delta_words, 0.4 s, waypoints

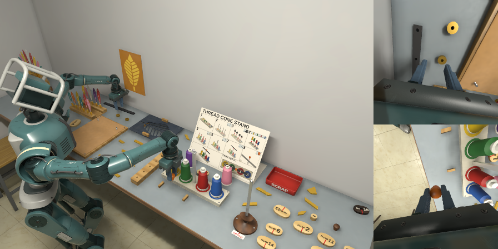R -87 988 996, 0 100 -1, 59 0 81, 25. L -498 1131 1829, 0 100 0, -58 0 -82, 42. Base. Camera 1204, -1 58 82, 100 2 0

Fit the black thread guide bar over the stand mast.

R right 0 close 25 L left 26 down 26 away 65 ccw 4 B500500500
